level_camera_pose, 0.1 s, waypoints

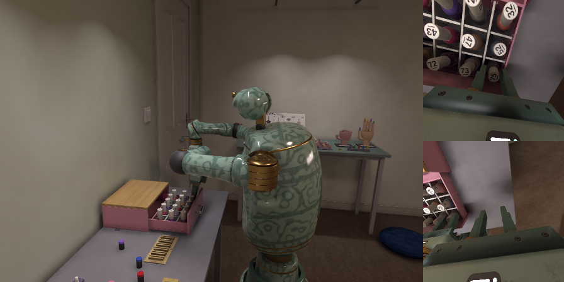R -80 491 1464, -1 100 -1, 17 1 99, 31. L -77 583 1295, -17 99 3, 16 0 99, 32. Base. Camera 661, 0 23 97, 100 -1 0
R480623616499600499517501599031 L481646574483599503516500599032 B500500500

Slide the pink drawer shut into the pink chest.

R480623616500600499517501599031 L481645574483599503517500598032
